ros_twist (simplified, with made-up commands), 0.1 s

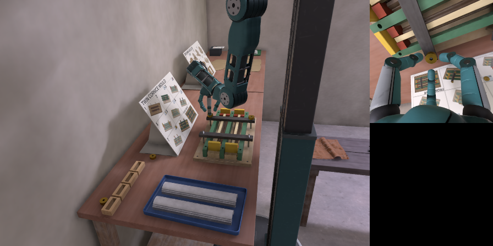R 264 -249 110, 0 0 -100, 77 64 0, 41, tips 0 -29 153, 24 14 152, -25 14 152. Base. Camera 10 947 701, 28 -84 -47, -96 -27 -8

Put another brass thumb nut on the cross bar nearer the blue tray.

twist: {linear: {x: 0.013, y: 0.038, z: 0.028}, angular: {x: 0.00, y: 0.00, z: 0.28}}
gripper: {position: 0.041}
thumb: {thumb_x: 0.000, thumb_y: 0.000, thumb_z: 0.000}
index: {index_x: 0.000, index_y: 0.000, index_z: 0.000}
middle: {middle_x: 0.000, middle_y: 0.000, middle_z: 0.000}
cmd_vel: {linear: {x: 0.000, y: 0.000}, angular: {z: 0.00}}
